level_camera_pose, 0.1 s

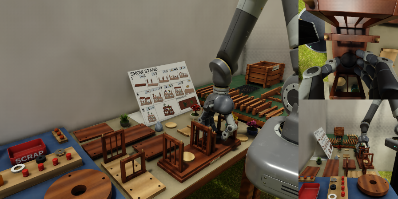R 272 456 804, 0 100 0, -62 0 79, 48, tips 0 -35 176, 30 30 178, 0 36 179, -30 31 178. Base. Camera 524, -1 35 94, 100 3 0
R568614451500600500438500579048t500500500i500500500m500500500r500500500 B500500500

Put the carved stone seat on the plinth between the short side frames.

R568616451500600500438500579033t500502500i500501500m500494499r500501500
